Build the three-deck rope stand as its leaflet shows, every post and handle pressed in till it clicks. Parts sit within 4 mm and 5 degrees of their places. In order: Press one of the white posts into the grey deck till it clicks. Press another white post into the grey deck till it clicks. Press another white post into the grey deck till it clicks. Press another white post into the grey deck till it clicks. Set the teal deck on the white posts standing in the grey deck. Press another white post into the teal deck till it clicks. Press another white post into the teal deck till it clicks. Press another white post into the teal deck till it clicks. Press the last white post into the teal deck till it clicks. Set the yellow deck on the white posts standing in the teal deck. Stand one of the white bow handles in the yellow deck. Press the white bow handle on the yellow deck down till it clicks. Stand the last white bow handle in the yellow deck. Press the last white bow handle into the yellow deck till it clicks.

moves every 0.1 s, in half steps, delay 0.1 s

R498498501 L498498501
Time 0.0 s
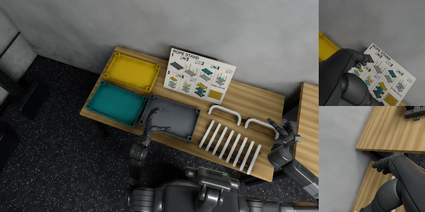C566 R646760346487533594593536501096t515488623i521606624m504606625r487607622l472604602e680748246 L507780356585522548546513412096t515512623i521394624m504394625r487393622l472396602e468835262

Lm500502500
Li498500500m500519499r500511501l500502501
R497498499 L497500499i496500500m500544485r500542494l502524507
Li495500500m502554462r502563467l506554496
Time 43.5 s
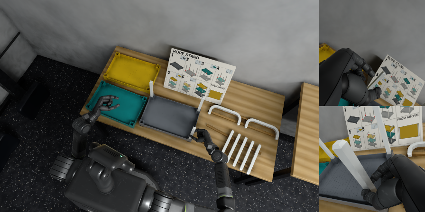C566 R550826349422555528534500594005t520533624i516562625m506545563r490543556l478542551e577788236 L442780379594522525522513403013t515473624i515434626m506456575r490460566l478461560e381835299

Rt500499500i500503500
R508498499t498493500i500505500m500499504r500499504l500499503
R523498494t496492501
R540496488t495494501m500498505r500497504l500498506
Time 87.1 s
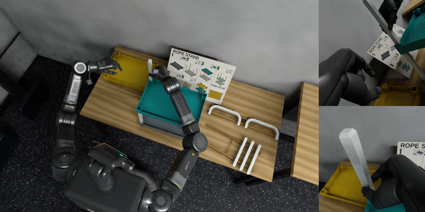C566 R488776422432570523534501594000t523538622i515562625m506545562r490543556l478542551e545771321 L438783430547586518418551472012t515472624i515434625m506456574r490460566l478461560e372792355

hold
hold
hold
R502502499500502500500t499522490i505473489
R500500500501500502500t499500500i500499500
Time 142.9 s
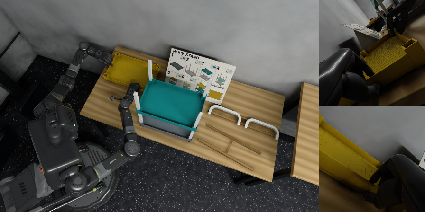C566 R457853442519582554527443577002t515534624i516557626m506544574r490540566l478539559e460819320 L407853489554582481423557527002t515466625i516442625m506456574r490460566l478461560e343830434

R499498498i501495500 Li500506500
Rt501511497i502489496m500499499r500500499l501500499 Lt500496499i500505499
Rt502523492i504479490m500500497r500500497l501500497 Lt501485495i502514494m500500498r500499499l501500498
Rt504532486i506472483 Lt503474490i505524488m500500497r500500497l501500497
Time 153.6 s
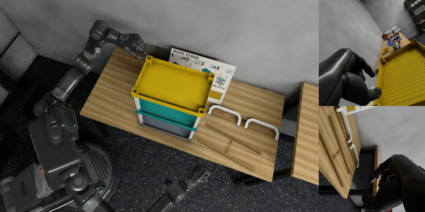C566 R564803285574567492531477592014t515526625i516567625m506544574r490541566l479539560e465793217 L480718411558579481422561515012t515473625i515434625m506457574r490459566l479461560e394761428

R554576419490538495500 L504478522498494494500
R552570426491540499500 L503482520497494497500
R551564429491542503500 L502484516
R547560430491546505500 L501484515499496498500
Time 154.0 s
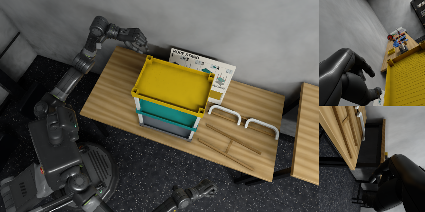C566 R575819267571563469552482583014t515526625i516567625m506544574r490541566l479539560e465797217 L482714416561577482423563511012t515473625i515434625m506457574r490459566l479461560e394759427

R547558435492546507500 L500486513499496496500
R543550440492544507500 L500490511
R539542448493540509500 L499490509
R527528463494530506500 L498492507499498498500
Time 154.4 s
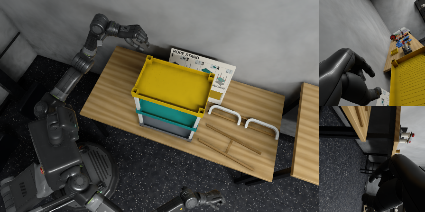C566 R585832252555564446576490564014t515526625i516567625m506544574r490541566l479539560e471803227 L483712418562576483424564509012t515473625i515434625m506457574r490459566l479461560e395757426

R514514480498518505500 L497494503
R504504492499508503500
R499498498500504500500
hold
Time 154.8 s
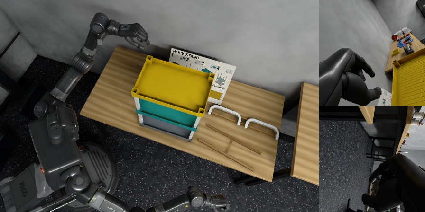C566 R589837246543564437585495553014t515526625i516567625m506544574r490541566l479539560e475805235 L483711419563576483424565508012t515473625i515434625m506457574r490459566l479461560e394756426

hold
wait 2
R497496503 L496498501
R496496506 L495500504
hold
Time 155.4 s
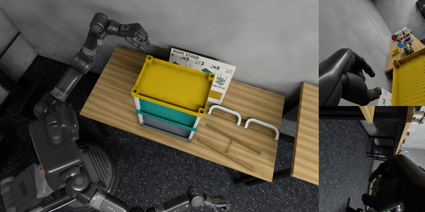C566 R589837246543564436585495552014t515526625i516567625m506544574r490541566l479539560e475805235 L483711419563576483424565508012t515473625i515434625m506457574r490459566l479461560e394756426

L495498504
hold
hold
hold
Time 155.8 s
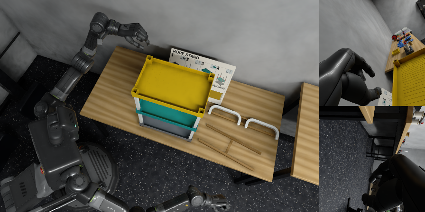C566 R589837246543564436585495552014t515526625i516567625m506544574r490541566l479539560e475805235 L483711420563576483424565508012t515473625i515434625m506457574r490459566l479461560e394756426

B500499501
B502494506
B505486514
B509477523
B513468531
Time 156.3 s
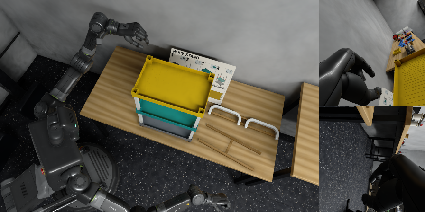C566 R591836249544564437584494554014t515526625i516567625m506544574r490541566l479539560e478805236 L482711421564576484424565506012t515473625i515434625m506457574r490459566l479461560e394756425

B516460539
B519454545
B522448552
L497498499 B524443556
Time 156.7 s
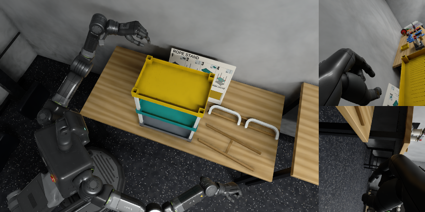C566 R610837266551564442578495563014t515526625i516567625m506544574r490541566l479539560e499805240 L483711424565576492424565498012t515473625i515434625m506457574r490459566l479461560e395756419

B526440560
B527437563
B528436565
B528436564
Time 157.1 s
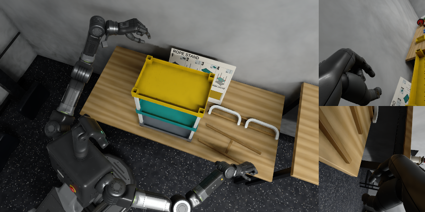C566 R636837297560564452566495575014t515526625i516567625m506544574r490541566l479539560e531805252 L483711430565576503425565485012t515473625i515434625m506457574r490459566l479461560e397756410

B527437563
B526439562
B524443558
B522447553
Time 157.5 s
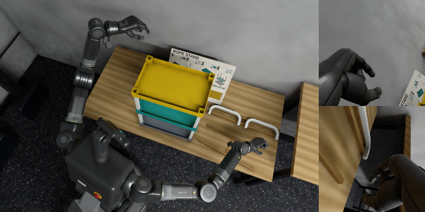C566 R657837335568564464550495586014t515526625i516567625m506544574r490541566l479539560e562805271 L482711437563576515430565471012t515473625i515434625m506457574r490459566l479461560e400756400

B520453547
B517460540
B513467533
B509475525
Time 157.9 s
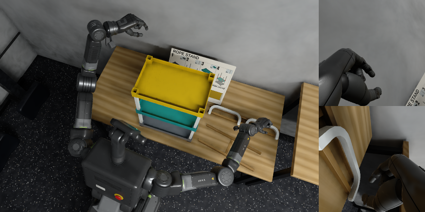C566 R668837366572564475537495593014t515526625i516567625m506544574r490541566l479539560e584805289 L480711441560576524434565461012t515473625i515434625m506457574r490459566l479461560e404756394

B506484516
B503492507
hold
hold
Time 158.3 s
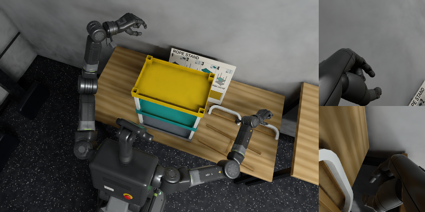C566 R671837378574564478532495595014t515526625i516567625m506544574r490541566l479539560e591805296 L479711443559576528437565457012t515473625i515434625m506457574r490459566l479461560e406756391

hold
hold
R500510500
R498522501 L497498499
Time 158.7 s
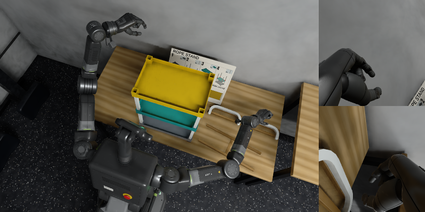C566 R671837377574564478532495595014t515526625i516567625m506544574r490541566l479539560e591805296 L478711443559576528437565457012t515473625i515434625m506457574r490459566l479461560e406756391

R497540503
R498554505
R497556503
R498548501t500503500i500498500
